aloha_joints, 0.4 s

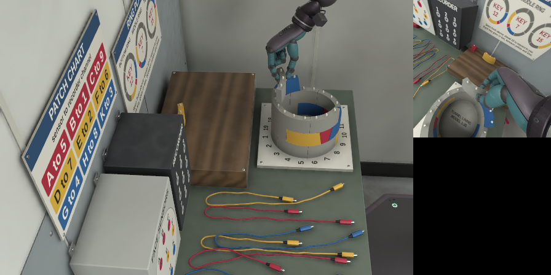R joints 62 31 57 113 -1 20 -17, 516 -18 162, -8 26 -96, 99 14 -5, 3, tips 15 36 124, 15 62 125, 7 45 63, -10 42 57, -22 41 51. Torso joints 704. Base. Camera 522 1101 1064, 13 -69 -71, -99 -12 -7
[1.083, 0.538, 0.997, 1.975, -0.016, 0.353, -0.299, 0.03, 0.015, 0.036, 0.124, 0.015, 0.062, 0.125, 0.007, 0.045, 0.063, -0.010, 0.042, 0.057, -0.022, 0.041, 0.051, 0.704, 0.000, 0.000, 0.000]

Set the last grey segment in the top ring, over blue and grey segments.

[1.744, 0.471, 1.474, 2.284, 0.095, 0.380, -0.494, 0.00, 0.016, 0.046, 0.121, 0.018, 0.051, 0.122, 0.007, 0.045, 0.062, -0.011, 0.042, 0.057, -0.021, 0.041, 0.052, 0.705, 0.000, 0.000, 0.000]
